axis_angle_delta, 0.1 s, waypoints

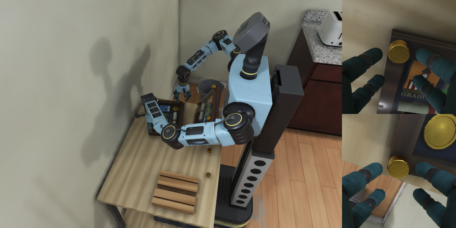R 382 -292 64, 2 -4 -100, 92 39 1, 36, tips 18 -26 131, 19 27 131, -19 26 131, -19 -26 131. L 500 -9 64, -5 -2 -100, 32 -95 0, 37, tips 19 27 131, 19 -27 132, -19 -26 131, -19 26 131. Base. Camera 180 797 1089, 17 -66 -73, -97 -23 -2

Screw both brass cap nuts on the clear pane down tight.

right position: 1.0 1.2 0.0; rotation: -0.01 0.00 1.00 53.5; gripper: 3.6; thumb: 0.0 -0.1 0.0; index: 0.0 0.0 0.0; middle: 0.0 0.0 0.0; ring: 0.0 0.0 0.0
left position: 1.2 -1.1 0.0; rotation: 0.00 0.00 1.00 54.8; thumb: 0.0 0.0 0.0; index: 0.0 -0.1 0.0; middle: 0.0 0.1 0.0; ring: 0.0 -0.1 0.0
base: 0.0 0.0 0.0
